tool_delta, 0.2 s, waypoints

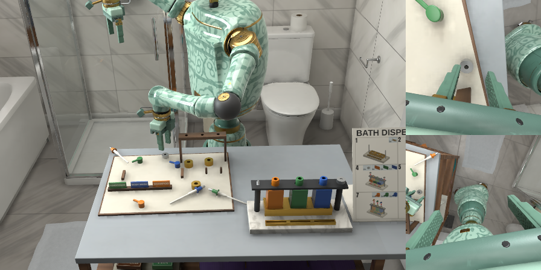R -369 613 1766, 0 100 0, -47 0 88, 110. L -182 966 1500, 0 100 0, 43 0 90, 43. Base. Camera 1032, -2 53 85, 100 3 0

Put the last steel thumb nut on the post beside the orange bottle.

R501499500500501500500 L497493498500500485500 B500500500
